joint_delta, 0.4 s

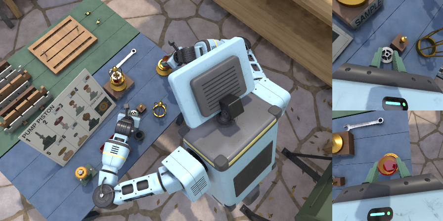R joints 100 34 -68 112 -129 87 55, 572 -112 124, 54 14 -83, 25 -97 0, 46. L joints 84 67 -70 125 -109 47 2, 474 202 35, 37 -52 -77, -81 -58 0, 29. Torso joints 387. Base. Camera 81 428 1407, 20 -26 -95, -66 -75 7

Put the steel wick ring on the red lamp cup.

R494497497476492482485494 L491494496493488492501479 B500500500
